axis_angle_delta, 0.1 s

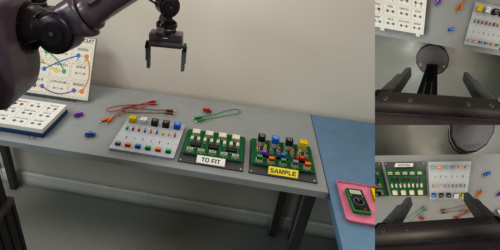R 397 -440 343, 0 0 -100, 0 100 0, 110. L 303 -49 415, 0 0 -100, 0 -100 0, 110. Base. Camera -766 -609 824, 85 6 -52, 10 -99 6

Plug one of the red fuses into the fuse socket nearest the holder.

right position: 0.1 -0.4 -0.2; rotation: 0.98 -0.18 0.10 0.2
left position: 0.1 -0.5 0.0; rotation: 0.99 -0.16 -0.06 0.2
base: 0.9 -4.3 0.7
